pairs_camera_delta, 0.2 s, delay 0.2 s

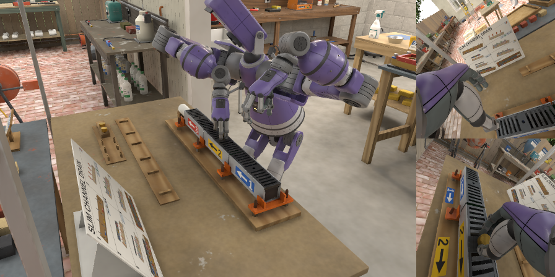R 59 -16 1286, 1 88 47, -7 47 -88, 19, tips 15 29 124, 24 62 125, 6 65 125, -10 43 56. L 150 -70 998, 1 88 47, 81 -28 52, 71, tips 15 -4 125, 24 -90 125, 6 -90 126, -10 -40 66. Base. Camera 728, 0 -88 -47

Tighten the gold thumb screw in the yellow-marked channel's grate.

R: position x=-1 y=+0 z=-1 rotation rx=+0.2 ry=+44.3 rz=+23.8 grip=-15 thumb thumb_x=+2 thumb_y=+15 thumb_z=-5 index index_x=-2 index_y=-9 index_z=-3 middle middle_x=+0 middle_y=-9 middle_z=-3 ring ring_x=+0 ring_y=+1 ring_z=+0 | L: position x=+0 y=+0 z=+0 rotation rx=+0.0 ry=+0.0 rz=+0.1 grip=+1 thumb thumb_x=+0 thumb_y=+1 thumb_z=+0 index index_x=+0 index_y=+0 index_z=+0 middle middle_x=+0 middle_y=+0 middle_z=+0 ring ring_x=+0 ring_y=+0 ring_z=+0 | base forward=+0 left=+0 turn_left=+0.0
